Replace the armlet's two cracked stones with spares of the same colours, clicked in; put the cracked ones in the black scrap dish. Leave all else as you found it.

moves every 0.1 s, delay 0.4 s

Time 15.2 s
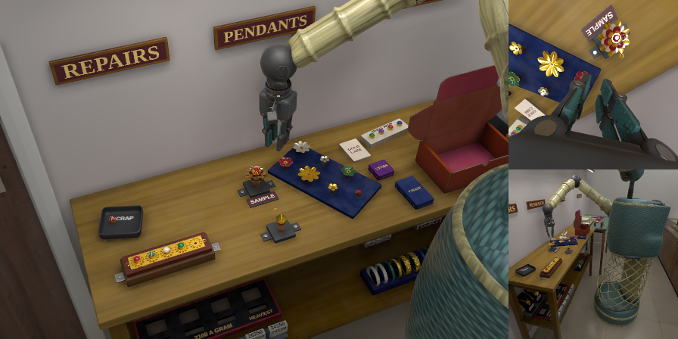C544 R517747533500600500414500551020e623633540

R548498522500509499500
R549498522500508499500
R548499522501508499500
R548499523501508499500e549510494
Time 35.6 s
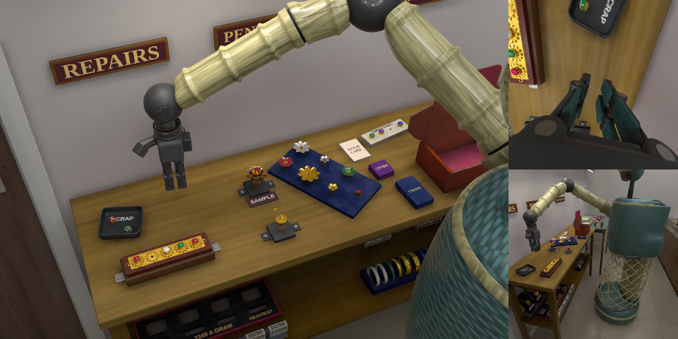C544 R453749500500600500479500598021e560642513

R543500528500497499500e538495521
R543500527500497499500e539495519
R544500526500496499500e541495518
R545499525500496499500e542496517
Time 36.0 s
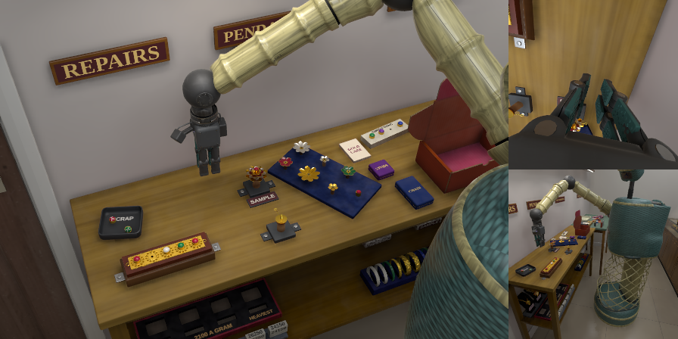C544 R473749512499600500474500597021e577637523

R545500523500497499500e543497515
R546501522500497499500e544497513
R547500521500497500500e546497512
R548499519500497500500
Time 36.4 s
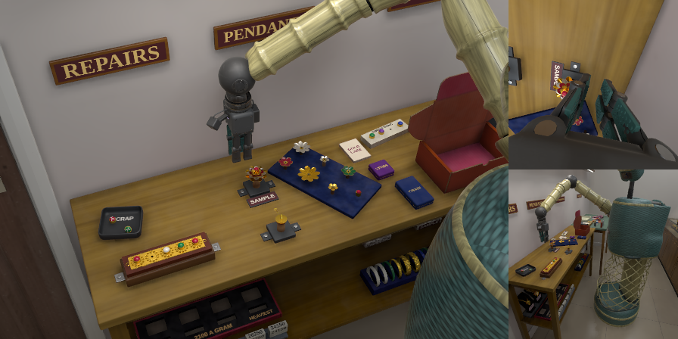C544 R493749524500600500469500595021e595634532

R548499518500496499500
R548500517500496499500
R548500517500497499500
R548499517500497499500
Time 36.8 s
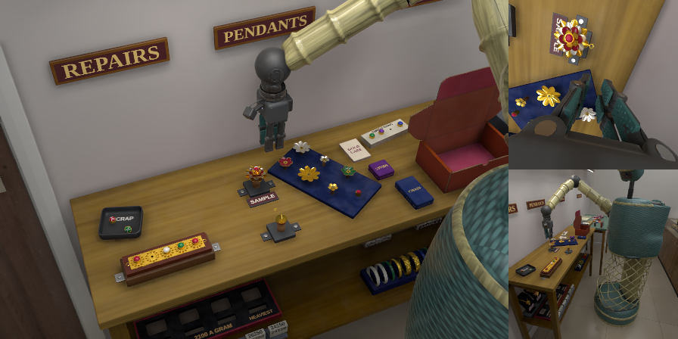C544 R514750534499600500464499593021e616633539

R548500518500497499500
R548500518500497499500
R547499518500496499500
R548499517500496499500
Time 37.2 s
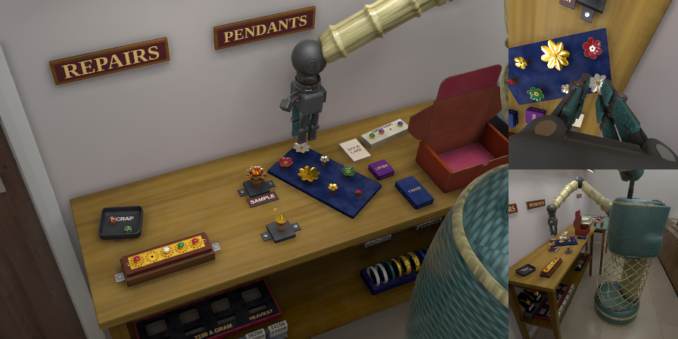C544 R535750542499600500459500591021e638634543

R548500518500497499500e552514496
R548502518500497499500e551516494
R546504517500497499500
R539513514501498499500
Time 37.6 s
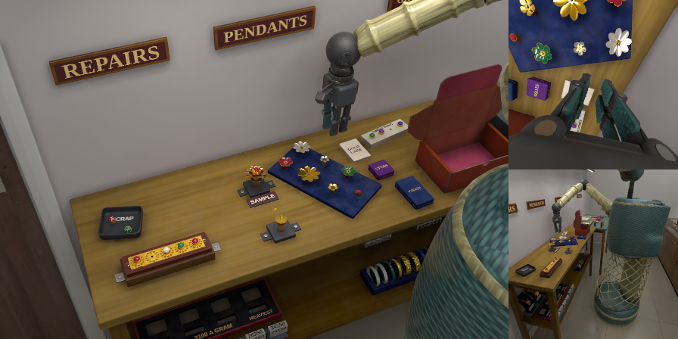C544 R557750550499600500454500589021e662639544

R527522510501498499500
R514521506
R505514502
R501507500
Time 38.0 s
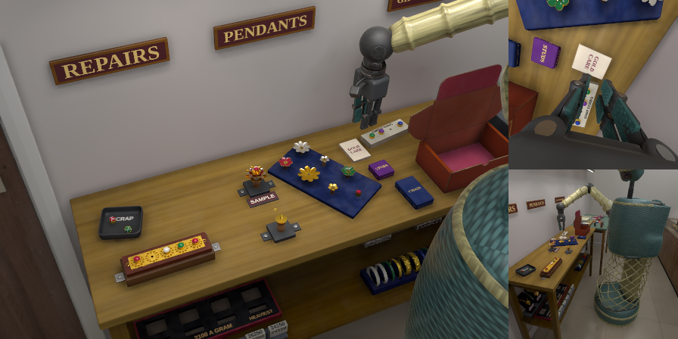C544 R578752557499600499450500587021e686648541

R500503500
hold
hold
hold
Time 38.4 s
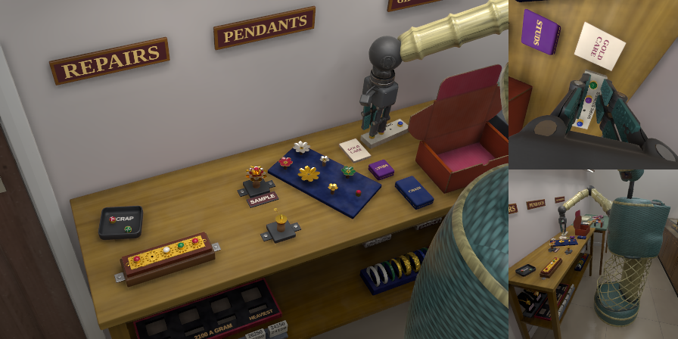C544 R583760559500600500449500586021e692654542

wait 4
R499500499
hold
hold
R500499499
hold
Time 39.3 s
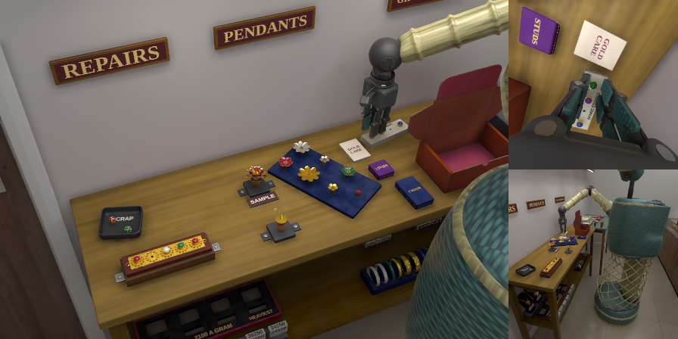C544 R584761560500600500449500586021e692654542

R500500499500500500505
R499503499500501500500
R499507499500502500500
R500510500
R500511500500501500500
R500509500
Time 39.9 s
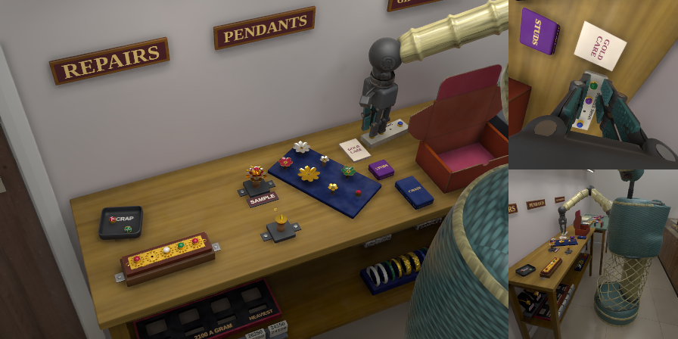C544 R583761559500600500449500586022e692654542

R500506499
R500502499
hold
hold
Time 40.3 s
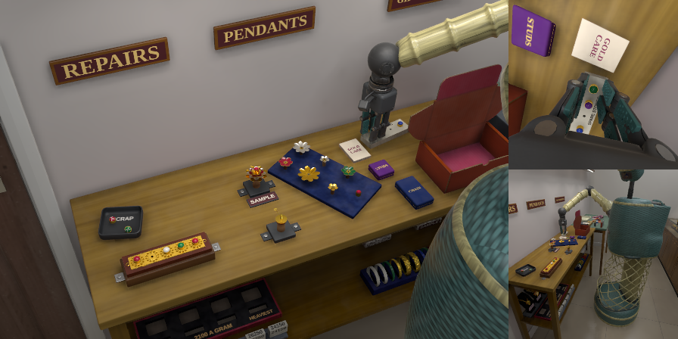C544 R583765559500600500451500587026e690655543

R500499500500500500474
hold
hold
R499500499
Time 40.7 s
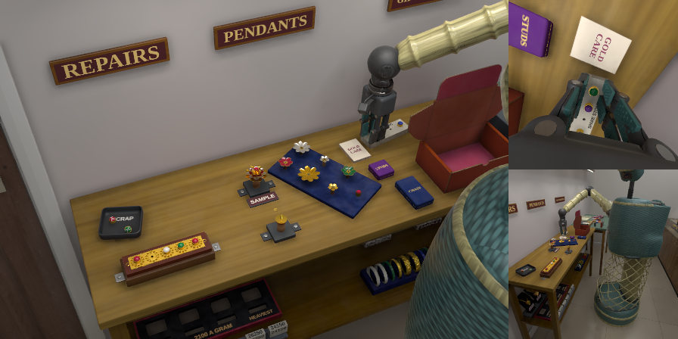C544 R583766559500600500451500587026e690655543

hold
hold
hold
hold
